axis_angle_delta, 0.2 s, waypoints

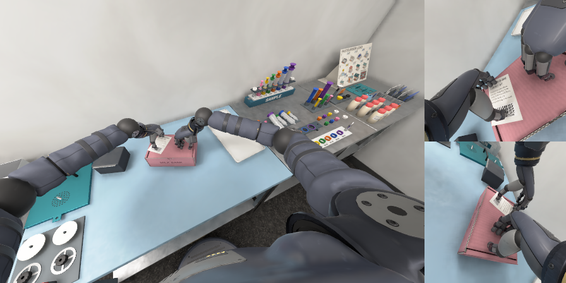R 579 -43 953, -1 -2 -100, 51 86 -2, 25, tips 15 27 124, 21 67 125, 4 67 125, -12 67 122, -28 69 109. L 659 79 955, 1 -1 -100, -90 44 -1, 69, tips 15 -5 124, 21 -88 126, 5 -89 125, -12 -90 122, -27 -89 109. Base. Head -19 50. Camera 121 -26 1507, 61 -21 -76, -33 -94 0

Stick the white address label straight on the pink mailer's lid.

right position: 0.0 -0.1 -0.7; rotation: -0.61 0.79 -0.04 0.8; gripper: 2.6; thumb: 0.0 0.0 0.0; index: 0.0 0.1 0.0; middle: 0.0 0.2 0.2; ring: 0.0 0.0 0.0; little: 0.0 0.0 0.0
left position: 0.1 0.1 -0.3; rotation: 0.27 0.53 0.80 0.9; gripper: 6.9; thumb: 0.0 0.0 0.0; index: 0.0 0.0 0.0; middle: -0.1 -0.1 0.1; ring: 0.0 0.0 0.0; little: 0.0 -0.1 0.0
base: 0.0 0.0 0.0
head: 0.1 0.0
